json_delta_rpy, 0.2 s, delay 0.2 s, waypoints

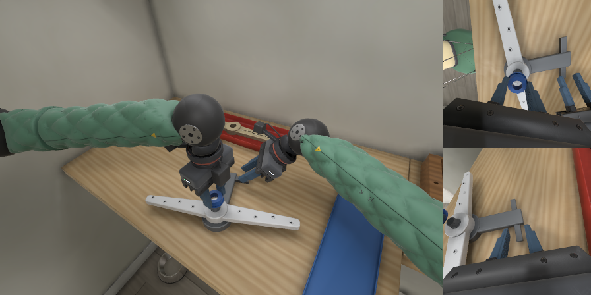R 768 46 39, -18 69 -70, 97 25 0, 32. L 626 56 97, 0 0 -100, 98 -19 0, 35. Camera 388 -148 499, 63 44 -64, 49 -86 -10

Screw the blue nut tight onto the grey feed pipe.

{"right": {"position": {"x": -2.2, "y": 7.9, "z": -20.0}, "rotation": {"roll": -0.3, "pitch": -0.4, "yaw": -0.3}}, "left": {"position": {"x": 1.5, "y": 5.4, "z": -24.0}, "rotation": {"roll": 0.1, "pitch": -0.2, "yaw": 0.0}, "grip": 0.00}}
